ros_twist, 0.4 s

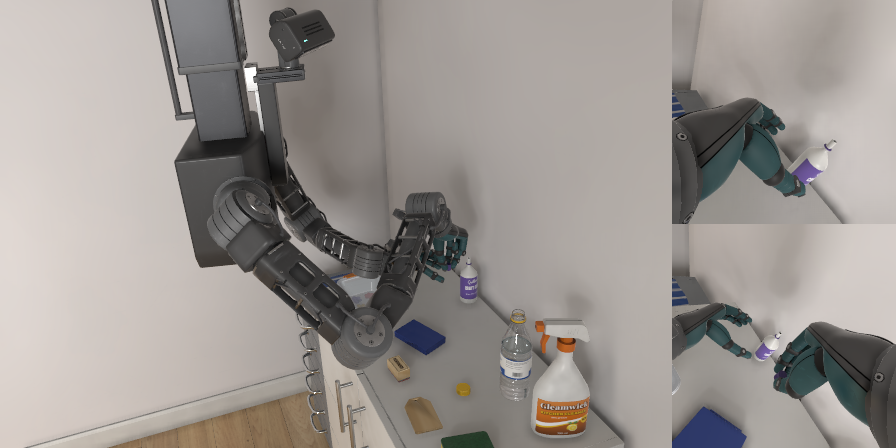R 493 -36 184, 0 -2 -100, 72 69 -2, 6, tips 15 34 124, 23 55 125, 6 55 125, -10 42 56. L 499 90 94, 86 -23 -46, -26 -97 0, 86, tips 15 3 124, 21 -97 126, 4 -98 125, -12 -98 122. Base. Camera 231 -1313 955, 0 90 -44, 100 -4 -9

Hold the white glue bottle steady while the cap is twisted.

right_twist: {linear: {x: 0.067, y: 0.118, z: 0.023}, angular: {x: 0.00, y: 0.01, z: 1.09}}
right_gripper: {position: 0.000}
right_thumb: {thumb_x: 0.000, thumb_y: 0.000, thumb_z: 0.000}
right_index: {index_x: 0.000, index_y: 0.000, index_z: 0.000}
right_middle: {middle_x: 0.000, middle_y: 0.000, middle_z: 0.000}
right_ring: {ring_x: 0.000, ring_y: 0.000, ring_z: 0.000}
left_twist: {linear: {x: 0.000, y: 0.000, z: 0.000}, angular: {x: 0.00, y: 0.00, z: 0.00}}
left_gripper: {position: 0.086}
left_thumb: {thumb_x: 0.000, thumb_y: 0.000, thumb_z: 0.000}
left_index: {index_x: 0.000, index_y: 0.000, index_z: 0.000}
left_middle: {middle_x: 0.000, middle_y: 0.000, middle_z: 0.000}
left_ring: {ring_x: 0.000, ring_y: 0.000, ring_z: 0.000}
cmd_vel: {linear: {x: 0.000, y: 0.000}, angular: {z: 0.000}}
